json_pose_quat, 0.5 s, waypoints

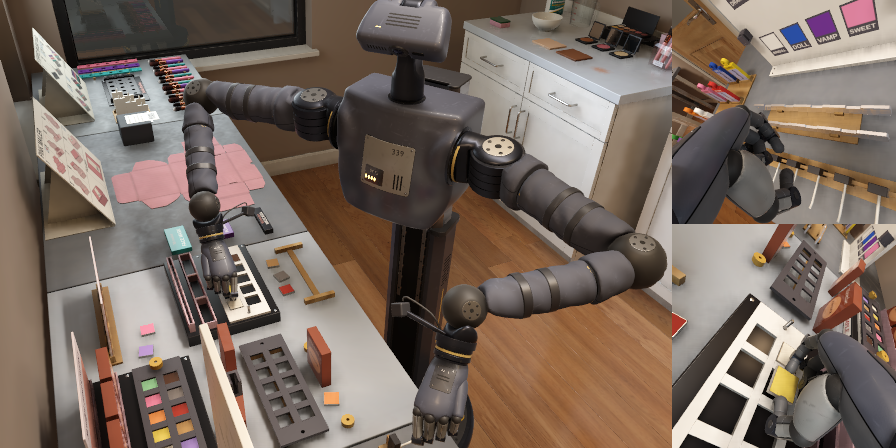R 359 -284 36, 0 0 -100, 54 84 0, 16, tips 17 25 106, 18 68 107, 6 45 65, -10 41 58, -22 41 52. L 538 329 164, 0 0 -100, -99 -17 0, 10, tips 17 -29 106, 17 -65 108, 6 -44 74, -10 -40 66, -22 -39 59. Base. Camera 1162 559 1019, -69 -46 -56, -56 83 1
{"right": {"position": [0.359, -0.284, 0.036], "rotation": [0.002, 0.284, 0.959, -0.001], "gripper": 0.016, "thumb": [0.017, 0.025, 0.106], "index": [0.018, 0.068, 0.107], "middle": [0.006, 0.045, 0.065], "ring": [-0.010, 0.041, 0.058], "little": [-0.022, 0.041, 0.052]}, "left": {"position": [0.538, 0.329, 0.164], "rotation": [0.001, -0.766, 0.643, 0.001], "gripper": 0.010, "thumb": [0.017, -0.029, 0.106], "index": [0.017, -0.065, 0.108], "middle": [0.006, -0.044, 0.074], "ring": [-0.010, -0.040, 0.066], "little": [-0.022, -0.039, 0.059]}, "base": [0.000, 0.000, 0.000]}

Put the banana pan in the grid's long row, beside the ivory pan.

{"right": {"position": [0.359, -0.285, 0.032], "rotation": [0.002, 0.291, 0.957, -0.002], "gripper": 0.001, "thumb": [0.017, 0.029, 0.105], "index": [0.018, 0.065, 0.106], "little": [-0.021, 0.041, 0.052]}, "left": {"position": [0.538, 0.330, 0.164], "index": [0.017, -0.064, 0.108], "little": [-0.021, -0.039, 0.059]}}
